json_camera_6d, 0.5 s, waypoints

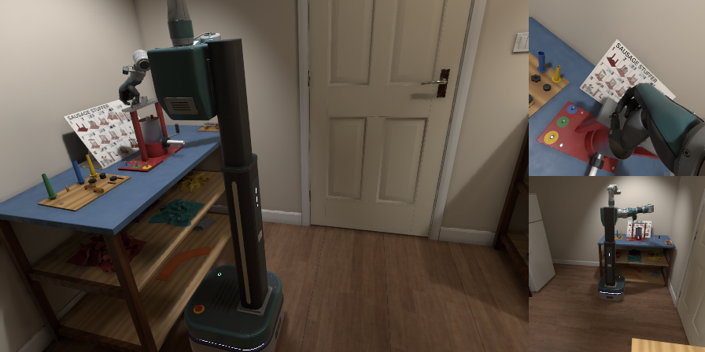R -626 -332 1489, 7 90 43, -96 -6 28, 3, tips 18 33 107, 19 58 108, 6 44 67, -10 41 60, -22 40 54. Base. Camera 1349, -7 -90 -43
{"arm": {"position": [-0.626, -0.332, 1.489], "rotation": [-0.278, 0.436, -0.856, -0.958, -0.057, 0.282], "gripper": 0.003, "thumb": [0.018, 0.033, 0.107], "index": [0.019, 0.058, 0.108], "middle": [0.006, 0.044, 0.067], "ring": [-0.010, 0.041, 0.060], "little": [-0.022, 0.040, 0.054]}, "base": [0.000, 0.000, 0.000]}

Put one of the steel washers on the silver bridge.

{"arm": {"position": [-0.625, -0.322, 1.494], "rotation": [-0.278, 0.436, -0.856, -0.958, -0.058, 0.282], "gripper": 0.000, "thumb": [0.018, 0.035, 0.106], "index": [0.019, 0.055, 0.107], "middle": [0.006, 0.044, 0.068], "ring": [-0.010, 0.041, 0.060], "little": [-0.021, 0.040, 0.054]}, "base": [0.000, 0.000, 0.000]}
